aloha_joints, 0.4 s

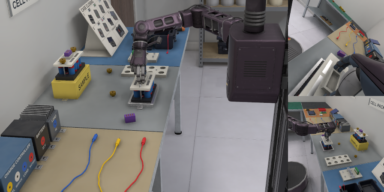R joints 89 64 -96 89 125 -71 -73, 463 -250 872, -2 0 -100, 0 100 0, 60, tips 13 4 104, 20 76 105, 5 77 105, -9 35 51, -19 33 47. Torso joints 578. Base. Camera 158 1213 1562, 18 -87 -46, -98 -18 -5
[1.546, 1.114, -1.669, 1.546, 2.184, -1.233, -1.273, 0.74, 0.013, 0.004, 0.104, 0.020, 0.076, 0.105, 0.005, 0.077, 0.105, -0.009, 0.035, 0.051, -0.019, 0.033, 0.047, 0.578, 0.000, 0.000, 0.000]

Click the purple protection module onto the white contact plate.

[1.593, 1.170, -1.649, 1.669, 2.126, -1.143, -1.068, 0.71, 0.013, 0.004, 0.104, 0.020, 0.074, 0.106, 0.005, 0.075, 0.105, -0.009, 0.033, 0.055, -0.018, 0.033, 0.049, 0.578, 0.000, 0.000, 0.000]
